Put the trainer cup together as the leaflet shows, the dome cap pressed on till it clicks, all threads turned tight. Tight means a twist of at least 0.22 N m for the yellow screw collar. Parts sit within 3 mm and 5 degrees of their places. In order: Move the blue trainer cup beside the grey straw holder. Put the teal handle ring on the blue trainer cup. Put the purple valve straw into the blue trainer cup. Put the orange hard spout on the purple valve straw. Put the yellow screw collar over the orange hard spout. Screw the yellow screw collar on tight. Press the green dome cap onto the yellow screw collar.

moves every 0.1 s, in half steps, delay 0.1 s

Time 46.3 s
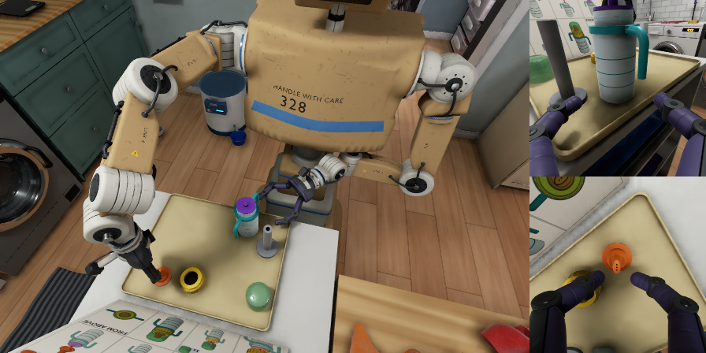C553 R437661307500600500439500579027t500478646i500522646e447578361 L507671352417513445445500583079t500548646i500452647e616662375

R503518502500498500500
R505538503500496500500 L502496501
R505546503
R502538504
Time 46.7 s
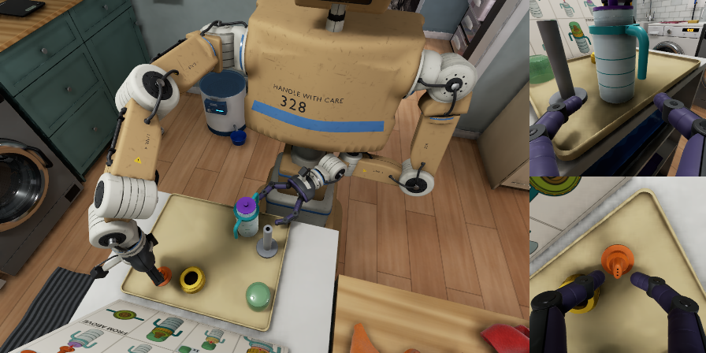C553 R437665307501600500438500579027t500478646i500522646e447581361 L507671352417513445445500583079t500548646i500452647e616662375

R503528502e507530492
R502522504e509530494
R501510503
hold
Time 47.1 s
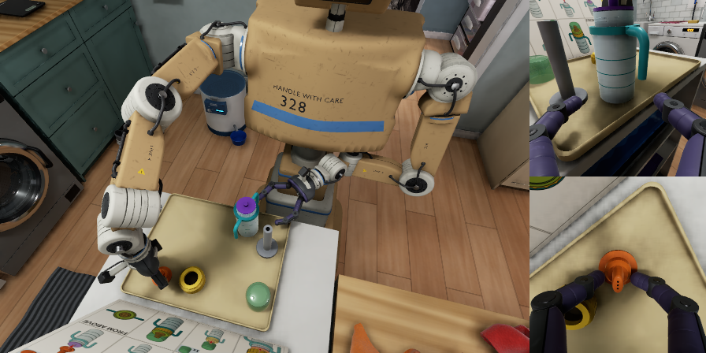C553 R437673307501600500438500578027t500478646i500522646e448587360 L507671352417513445444500583079t500548646i500452647e616662375

hold
Rt500504500i500496500
hold
Rt500504500
Rt500504500i500496500
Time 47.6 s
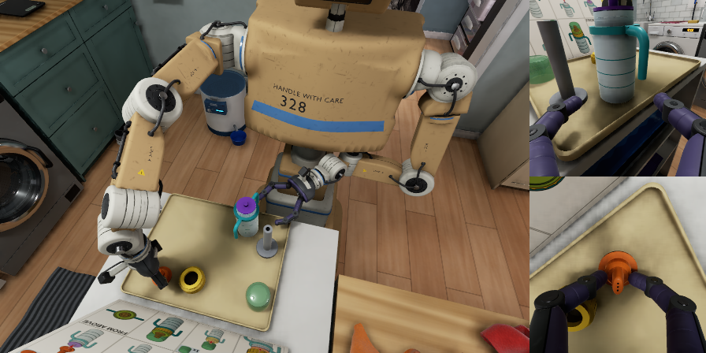C553 R437673307501600500438500578020t500482646i500518646e448587360 L507671352417513445444500583079t500548646i500452647e616662375

Rt500504500i500496500
Rt500504500
Rt500501499i500498499
Rt500504498i500493497
hold
Rt500504499i500493498
hold
R502494504
R504486505
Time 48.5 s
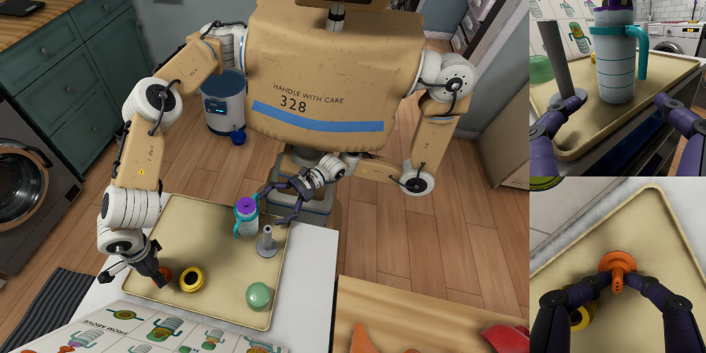C553 R437672307500600500438500578012t500486645i500515645e448587360 L507671352417513445445500583079t500548646i500452647e616662375

R508470507t500504499i500494498
R513452510t500505498i500494498
R530444520500496500500i500494498
R548442534500492500500
